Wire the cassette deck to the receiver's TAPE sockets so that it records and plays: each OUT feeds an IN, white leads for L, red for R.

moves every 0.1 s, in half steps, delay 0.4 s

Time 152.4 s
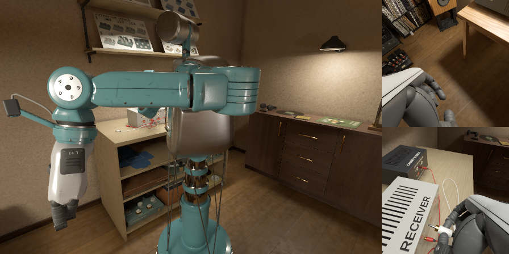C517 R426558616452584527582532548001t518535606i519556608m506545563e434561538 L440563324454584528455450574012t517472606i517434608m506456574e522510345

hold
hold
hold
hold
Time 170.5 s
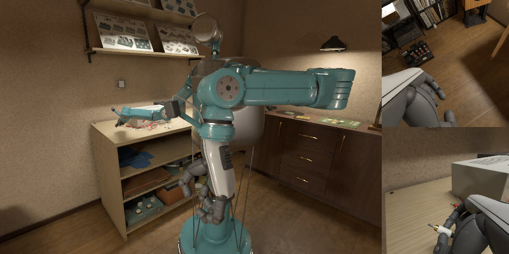C517 R364600589432572514520500598002t518534606i518556608m507545563e463566548 L502563326449584519442450565013t517473606i517434608m506456574e579510362

R462398496503500516500
R462400496503500516500
R462400498503500516500
R460400498503500516500
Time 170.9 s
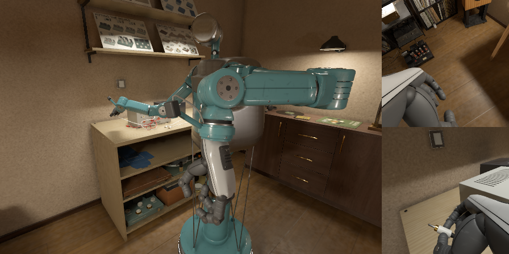C517 R356581589426565515520500598002t518534606i518556608m507545563e458562548 L502563326449584519442450565013t517473606i517434608m506456574e579510362

R460398496503500514500
R462402496503500514500
R466412496503500514500e472444507
R474432497502500510500e478454507
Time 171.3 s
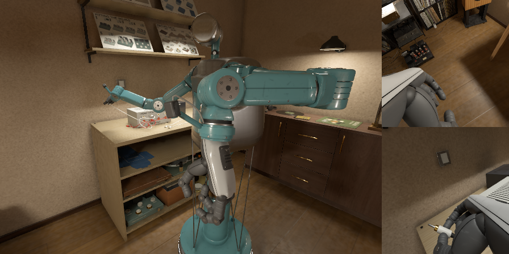C517 R347557588418555517520500598002t518534606i518556608m507545563e449551547 L502563326449584519442450565013t517473606i517434608m506456574e579510362

R482454499502500508500
R490478500
hold
hold
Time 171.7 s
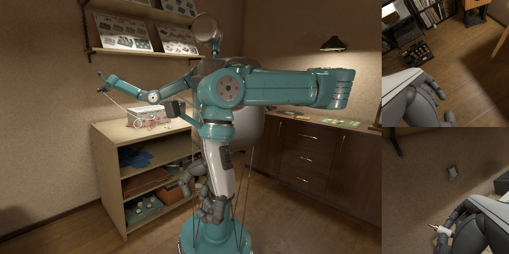C517 R339538588413547518520500598002t518534606i519556608m507545563e444541547 L502563326449584519442450565013t517473606i517434608m506456574e579510362

hold
hold
hold
hold
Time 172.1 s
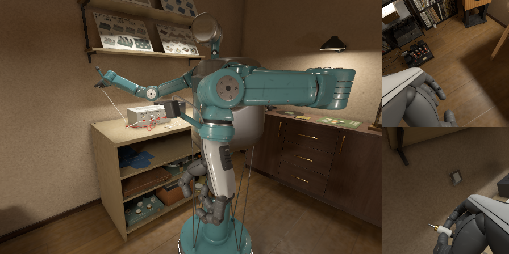C517 R337532588412543518520500598002t518534606i519556608m507545563e442537547 L502563326449584519442450565013t517473606i517434608m506456574e579510362

hold
hold
hold
hold
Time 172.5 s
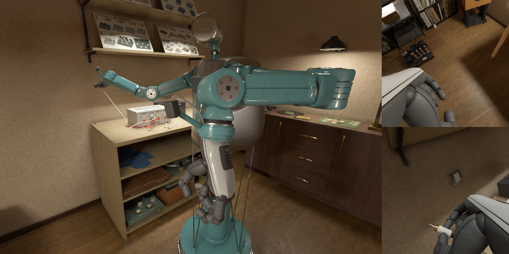C517 R337532588412543518520500598002t518534606i519556608m507545563e442537547 L502563326449584519442450565013t517473606i517434608m506456574e579510362

hold
hold
hold
hold
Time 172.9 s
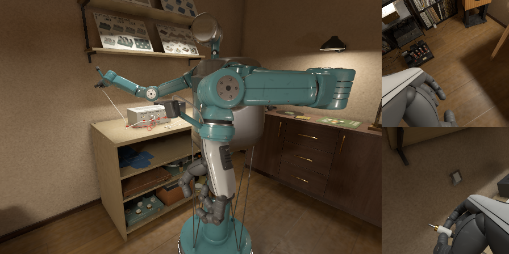C517 R337532588412543518520500598002t518534606i519556608m507545563e442537547 L502563326449584519442450565013t517473606i517434608m506456574e579510362

hold
hold
hold
hold
